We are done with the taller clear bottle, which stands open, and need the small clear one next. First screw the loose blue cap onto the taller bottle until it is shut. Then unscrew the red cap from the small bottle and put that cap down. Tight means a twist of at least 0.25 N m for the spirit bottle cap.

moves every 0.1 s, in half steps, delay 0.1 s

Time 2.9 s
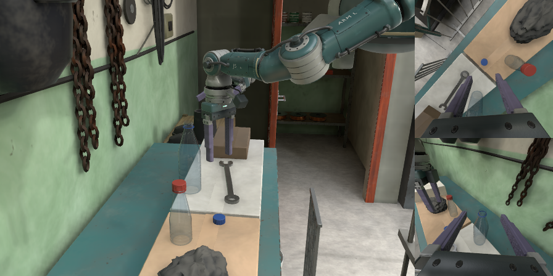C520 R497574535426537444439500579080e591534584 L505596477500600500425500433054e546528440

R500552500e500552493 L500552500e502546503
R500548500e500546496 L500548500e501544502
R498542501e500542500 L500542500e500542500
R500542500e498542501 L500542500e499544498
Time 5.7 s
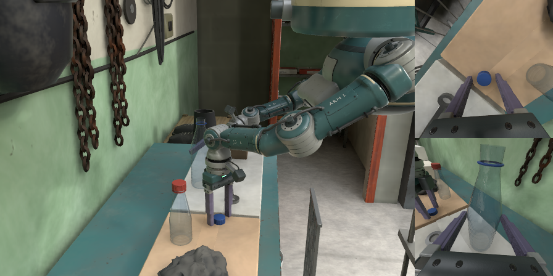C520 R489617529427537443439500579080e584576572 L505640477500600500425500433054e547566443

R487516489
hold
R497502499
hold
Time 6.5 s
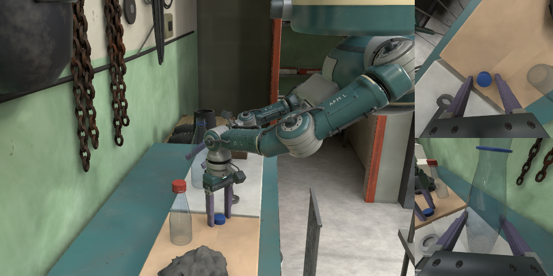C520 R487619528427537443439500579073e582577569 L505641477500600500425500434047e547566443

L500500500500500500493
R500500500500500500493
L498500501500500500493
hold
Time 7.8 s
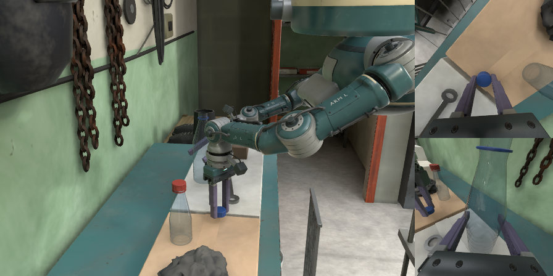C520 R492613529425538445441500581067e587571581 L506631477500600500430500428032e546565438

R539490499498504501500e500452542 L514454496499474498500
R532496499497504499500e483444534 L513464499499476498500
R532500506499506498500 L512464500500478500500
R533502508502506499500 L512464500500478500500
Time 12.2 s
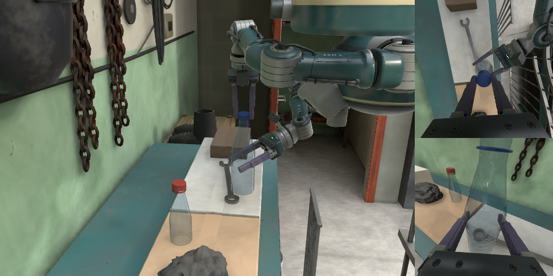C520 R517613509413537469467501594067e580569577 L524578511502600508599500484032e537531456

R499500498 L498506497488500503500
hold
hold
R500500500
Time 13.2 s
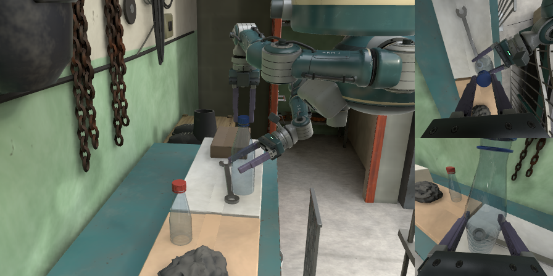C520 R517614508413538470467500594067e580569577 L523581511500600500596500472032e538531458

L502504499500606500500
L502504499500610500500e500494496
L500504500500612500500
L500504500500614500500
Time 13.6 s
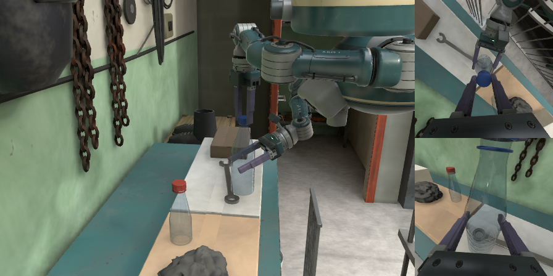C520 R516614508412537470467500594067e580569576 L523581511500600501549501413032e538530458

L502504499500612500500
L502504499500614500500
L500504500500612500500
L500504500500612500500
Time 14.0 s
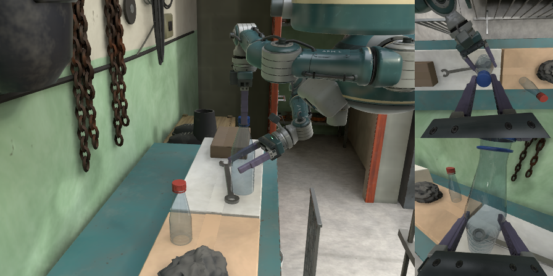C520 R517614508412537470467500594067e580569576 L524581511500600500473500404032e538530458

L500504500500612500500
L500504500502612499500
L500504500502612499500e501494497
L500504500502610499500
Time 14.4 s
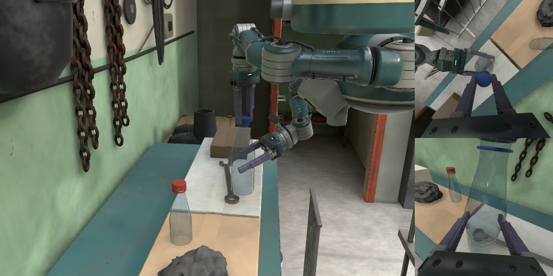C520 R517614508412538470467499594067e580569576 L523581511501600500412501452032e538530458

L500504500501612502500
L498504501503614501500
L498504501502614499500
L498504501502612499500
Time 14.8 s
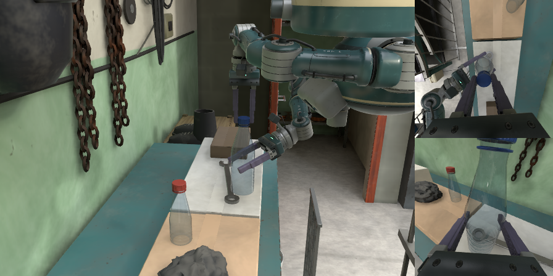C520 R516614508412538470467499594067e580569576 L523581511501600500404501529032e538530458

L501504502503612501500
L501504502503610501500
L501504502502612499500e500498500
L501504502502612499500
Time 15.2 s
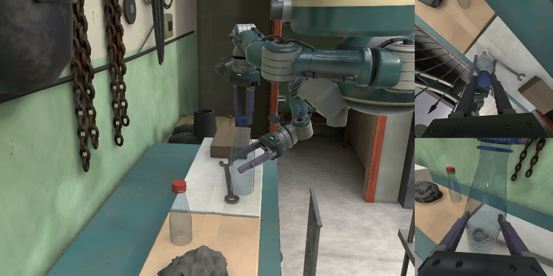C520 R517614508413538470467499594067e580570577 L523581511500600499453501588032e538530458

L501504502502614499500
L501504502502610499500
L501504502502594499500
L501504502502572499500
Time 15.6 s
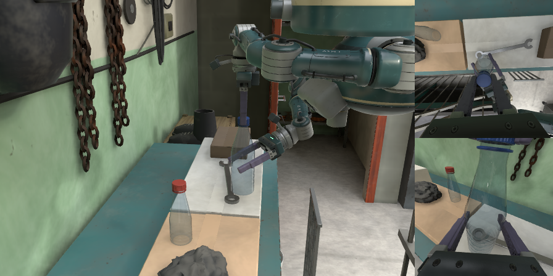C520 R516614509412538471469499595067e580570576 L523581511499600500523500597033e538530458

L503504501502558499500
L500504500500546500500
L503504501500530500500e499494503
hold
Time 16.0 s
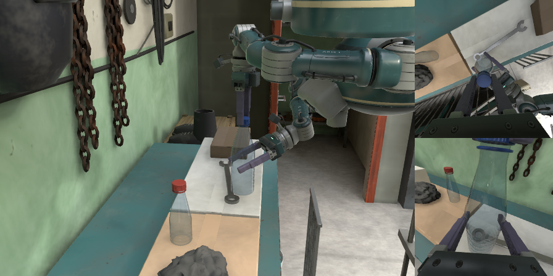C520 R516614509412538472470500595067e580570576 L523582511500600500549500587033e538530458

hold
hold
L500504500500508500522
hold
hold
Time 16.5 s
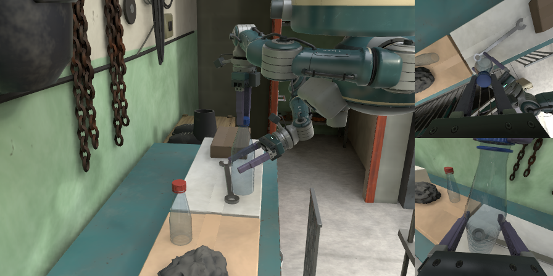C520 R516613508412537471468500595067e580570576 L523582511500600500550500586037e538529458

hold
R501502502
hold
hold
Le499514503
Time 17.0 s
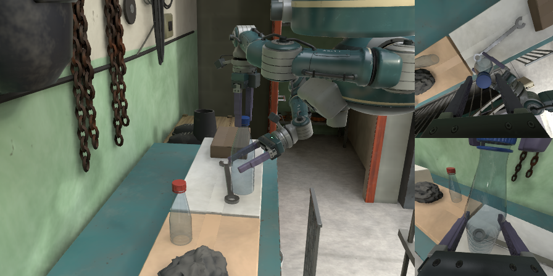C520 R516613508412537469467500594067e580570577 L523582511500600500552500585054e538530458

Le499520503
L501494502
L500478500e500500504
L500462500
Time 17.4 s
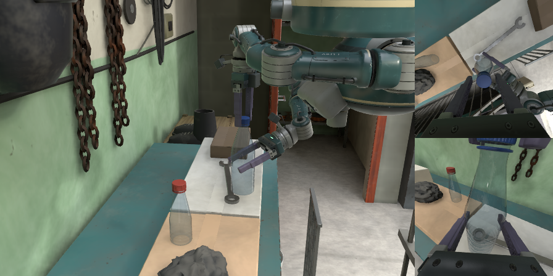C520 R517614508412538470467500594067e580570577 L523581511500600500552500585054e538532459

L502452499
R492500502500498500500 L500450500
R477498512500494500500 L500462500
R459496521500488500500 L500478500
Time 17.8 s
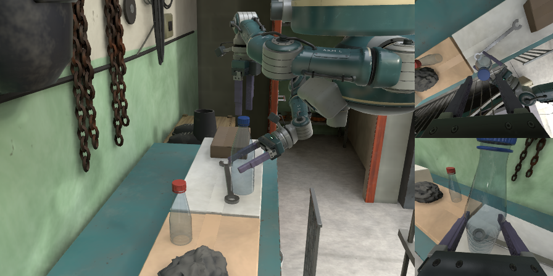C520 R515614509413537469466500594067e580568578 L523571511499600500552500585054e539527460

R440496528499482498500 L500490500
R427494533500480500500
R416492539500478500500
R422494538500480500500
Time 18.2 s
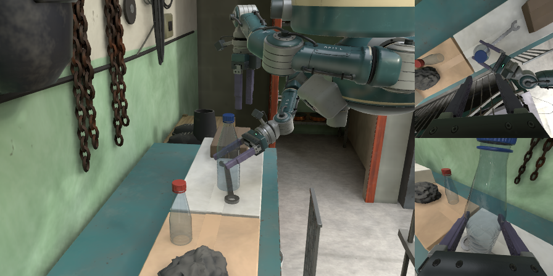C520 R502613515417537458454500589067e577562581 L523569511499600500552500585054e539526460

R441500529500484500500
R459504518500488500500
R464506515500490500500
R463508516501490502500
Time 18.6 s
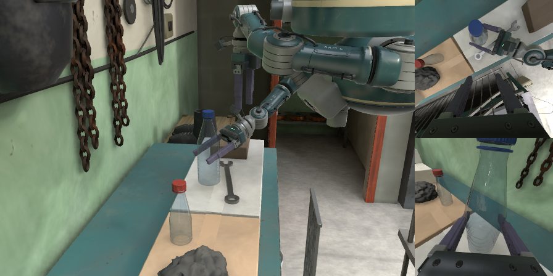C520 R490612521423537449445500583067e577565579 L523569511499600500552500585054e539526460

R465522519503490501500
R472534519502492499500
R481530511
R493522504498498501500
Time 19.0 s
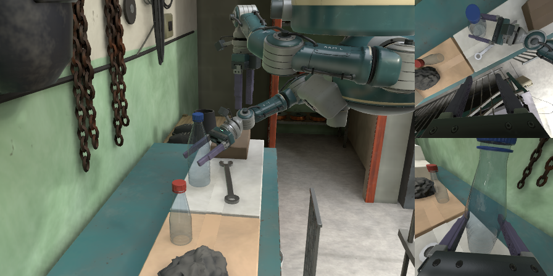C520 R484617524427538444439500579067e578574568 L523569511499600500552500585054e539526460

hold
R498502501
hold
hold
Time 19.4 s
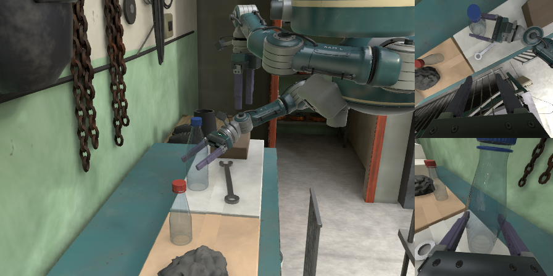C520 R483619524427537443438500579067e578575567 L523569511499600500552500585054e539526460

R500500500500502500513
hold
hold
hold
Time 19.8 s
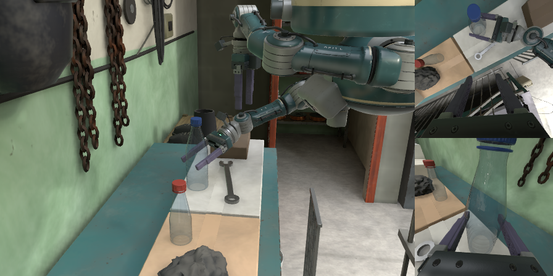C520 R483619525426537444439500579069e578575567 L523569511499600500552500585054e539526460

hold
hold
R503500501
R512494509
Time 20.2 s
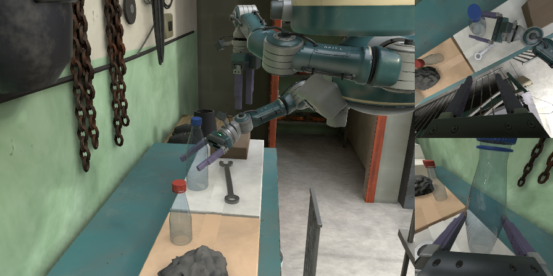C520 R483619525426537444439500579080e578575567 L523569511499600500552500585054e539526460

R524488520
R540480534
R550474540
R559470546
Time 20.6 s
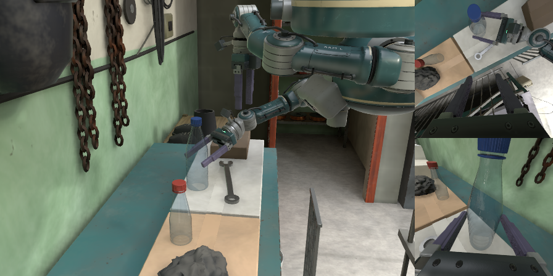C520 R489616530426537444439500580080e585573577 L523569511499600500552500585054e539526460

R557468543498500497500 L500502500
R544478522488506484500 L496518498501496506500
R526490500475514471500 L493536493501494513500e493512474
R515496491467522462500 L491546489502494518500
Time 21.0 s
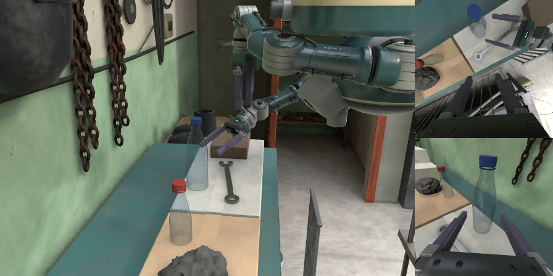C520 R500611536427540444442509581080e591565588 L523572511497600501551501586054e538528458

R515498491466524460500 L491546489503494520500
R516498492468524459500 L492546491504492518500
R520498490467526457500 L491552489503492520500
R523496491465532454500 L489564486503492520500
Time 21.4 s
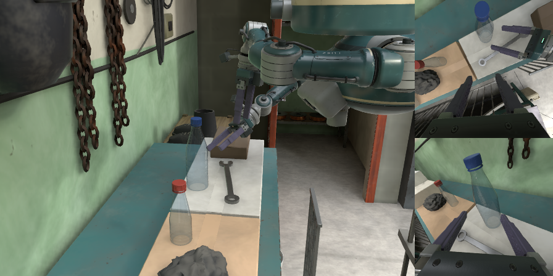C520 R503610534430547446464542583080e585552591 L521582508483599502546506589054e537533452

R527498491463536450500 L490576483504492521500
R530498488459542445500 L489588481506490525500
R537498484455548438500 L485598479506490529500
R539496483454556437500 L484604477507490531500
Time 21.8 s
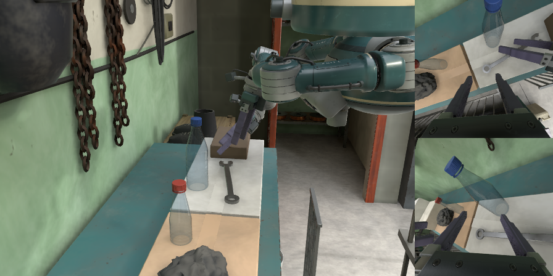C520 R509609532435557450508571570080e579540592 L519599505467594504539510592054e537543447

R538494481455560434500 L485608476508490533526e520574479
R538494481456564436500 L484606470511490533500
R538492481458566439500e493480497 L480598463511490533500
R538492477459570441500e497498499 L473584444511490533500
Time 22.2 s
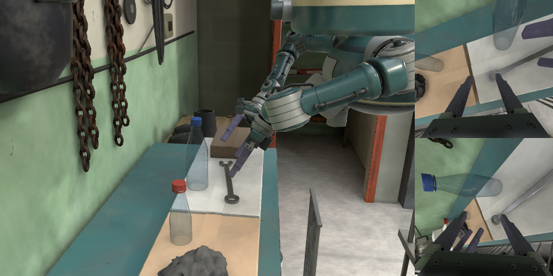C520 R516608528443569457565571528080e576532590 L515621499446584506530512595055e542558441

R536492475460572442493 L468566425510490531500
R532490471463574443500 L464538407510492531500
R529490471467576445500 L462516399511492533500
R524490467469580449500 L460500393513492532500
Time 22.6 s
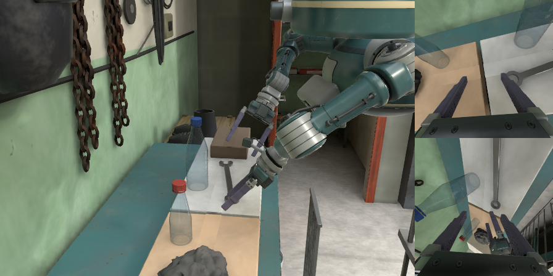C520 R523606523452580463587538470080e573533588 L509633483428569508521510597080e548565428

R521490466471582449500 L460494393513494532500
R514490466474584453493e465500465 L463490405513494532500
R511490465475586455500e463500459 L468492421513494532500
R509488464478588457493e462502453 L476492442512496528500
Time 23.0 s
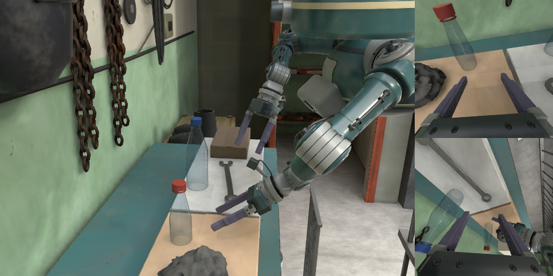C520 R527604516463588472559499419066e566534581 L501632462414550510514504599080e554565414

R506488464481590458500e463504450 L485494456509496523500
R500488462485592460495e463504447 L490496476507498515500
R499490463487592463500e467502445 L496498490
R496490463489594467500 L499498498
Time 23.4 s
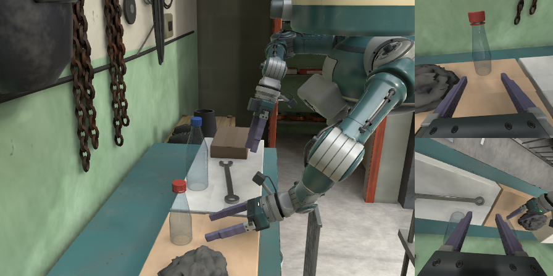C520 R528601508475595481495479402054e558534570 L498632454408537511512499599080e557566412

R496490463493596469500
R496492463497596472500
R496492463499598472500
R496496463502598476500e484496432
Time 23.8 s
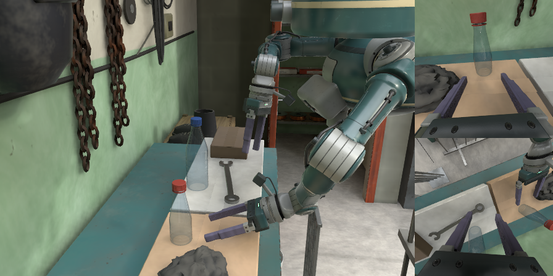C520 R527599500487599490430484430054e553535556 L498631454408537511512499599080e557566412

R497498464504596479500
R496502470506584482500
R496508474506568487500
R497510483505542492500
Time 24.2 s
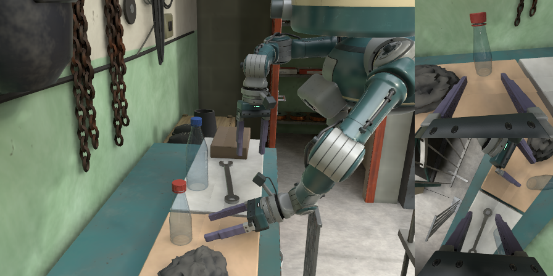C520 R527599493499600499401498487054e551536543 L498631454408537511512500599080e557566413

R499512491502516499500
R499510498
hold
hold
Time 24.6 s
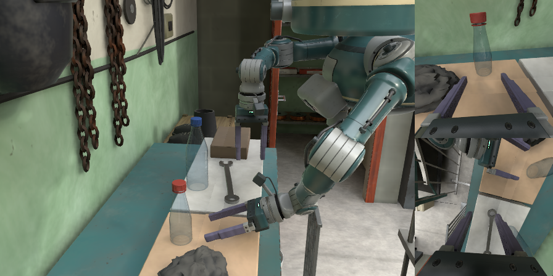C520 R526601491500600500400500499054e551537541 L498631454408538511512500599080e557566413

R500500500500500500500
hold
R500492500e500490500 L500494500e498492504
R500478500e500476500 L500480500e498478504
R500462500e500460500 L500462500e498462501
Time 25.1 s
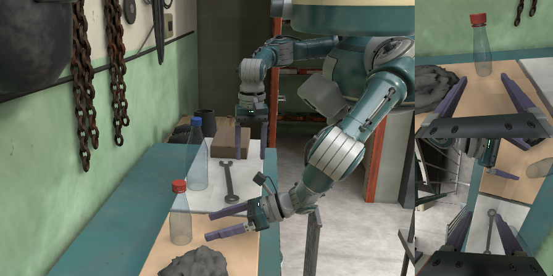C520 R526599491500600500400500499054e551534541 L498629454408537511512500599080e557564413

R500454500e500454500 L500454500e499456498
R500452500e500454500 L500452500e501454497
R500460500e500460500 L500460500e501460502
R500476500e500474500 L500476500e500472504
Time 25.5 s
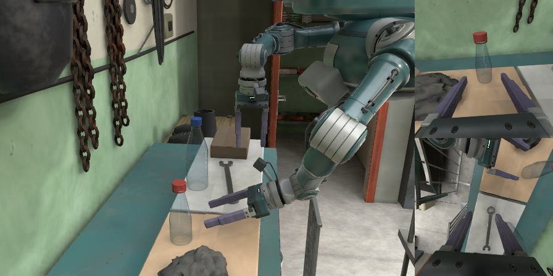C520 R526590491500600500400500499054e551525541 L498620454408537511512500599080e557554412

hold
hold
hold
hold
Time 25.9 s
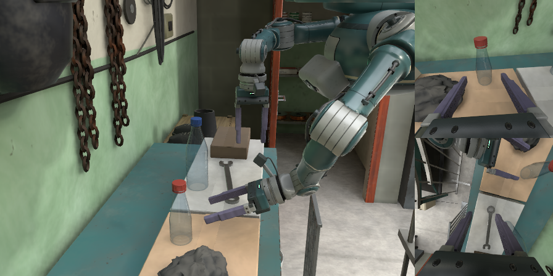C520 R526589491500600500400500499054e551524541 L498619454408538511512500599080e557553413

hold
L487504501
L472512503
L456518506
L447522505
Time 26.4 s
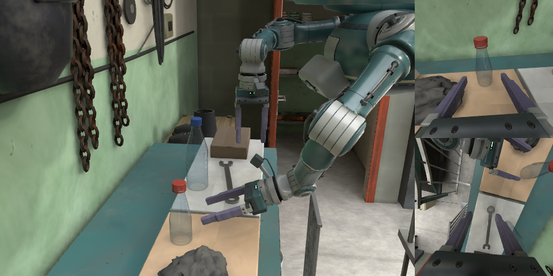C520 R526589491500600500400500499054e551524541 L494621455408537511512500599080e556554416

L436526506
L433528508
L440526506
L452520506
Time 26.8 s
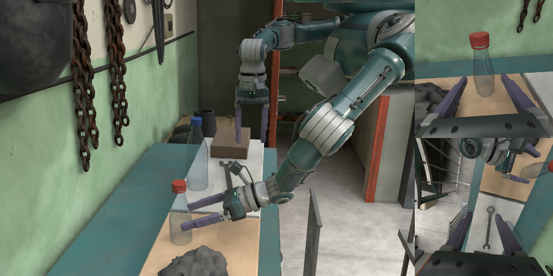C520 R526589491500600500400500499054e551524541 L480626456408537511512500599080e554558426

L465514505
L476510503
L488506500
hold
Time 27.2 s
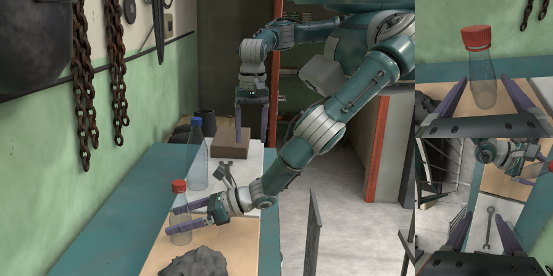C520 R526589491500600500400500499054e551524541 L474629457408537511512500599080e554560432

hold
L500500500500500500493
hold
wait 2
L500500500500500500493
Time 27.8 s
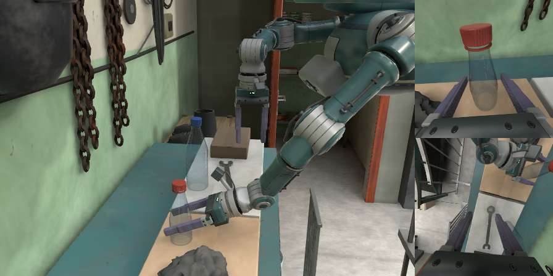C520 R526589491500600500400500499054e551524541 L474629457408537511512500599073e554560432

hold
L500500500500500500493
hold
L500500500500500500493
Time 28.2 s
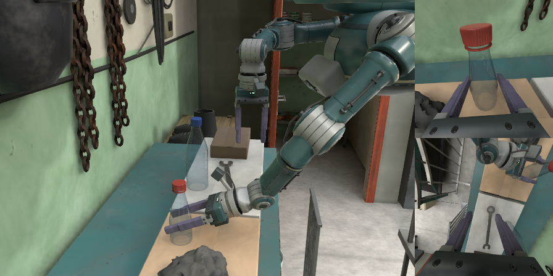C520 R526589491500600500400500499054e551524541 L474629457408537511512500599060e554560432

hold
L500500500500500500493
hold
hold
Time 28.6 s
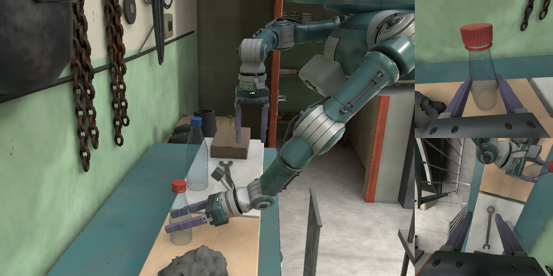C520 R526589491500600500400500499054e551524541 L474629457408537511512499599055e554560432

hold
L504484502
L511468507
L527460521500504500500
L545466538500510500500
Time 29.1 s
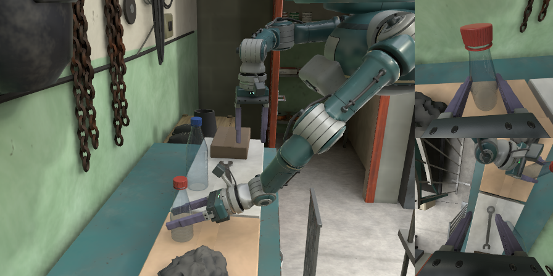C520 R526589491500600500400500499054e551524541 L475625458408538511512500599055e552557426

L560480552500516500500e497484476
L573492561499520498500
L577500565500522500500
L577502565500524500500
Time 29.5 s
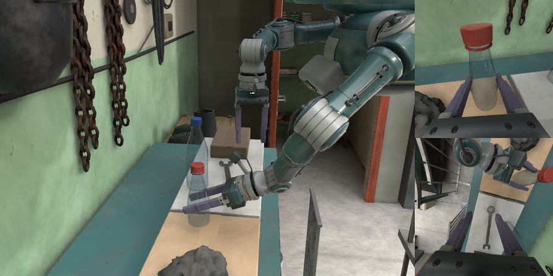C520 R526589491500600500400500499054e551524541 L489621469410539521523500597055e553555422

L578504567500524500500
L577504565500522500500
L578506567500522500500
L574504563500522500500e506514517
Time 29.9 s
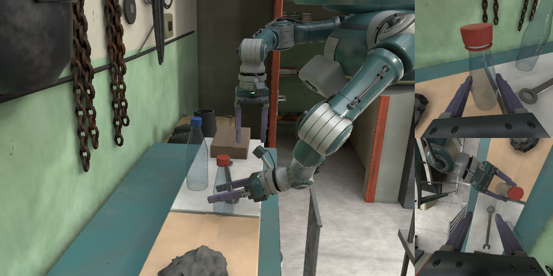C520 R526589491500600500400500499054e551524541 L505622483415538536539500592055e555559424

L567502555501524502500e502510515
L555502544503522501500
L539502533502518499500
L525502522500514500500
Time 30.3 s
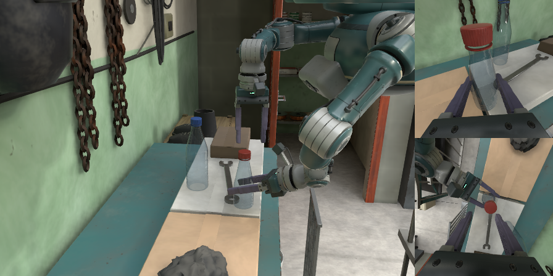C520 R527589491500600500400500499054e551524541 L519622493422538549553500585055e555560426

L512500512e507504496
hold
hold
hold
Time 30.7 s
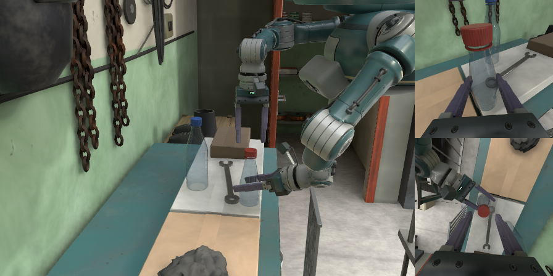C520 R526589491500600500400500499054e551524541 L521623495424538553557500582055e556561426

hold
R500514500
R500528500
R500538500
R500536500
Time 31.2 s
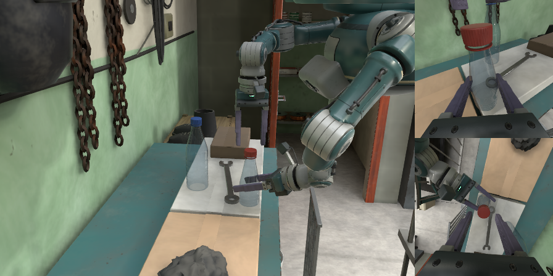C520 R526593491500600500400500499054e551527540 L521623495424538553557500582055e556561426

R500530500
R500520500
hold
R500502500
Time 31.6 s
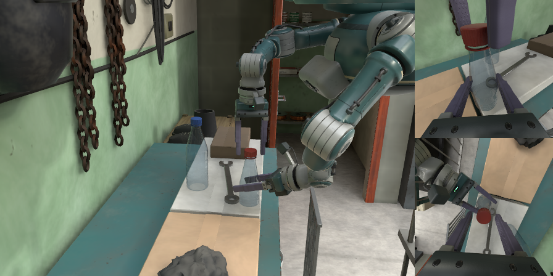C520 R526598491500600500400500499054e552529540 L521623495424538553557500582055e556561426

R500500500500500500460
R500500500500500500460
R500500500500500500460
hold
hold
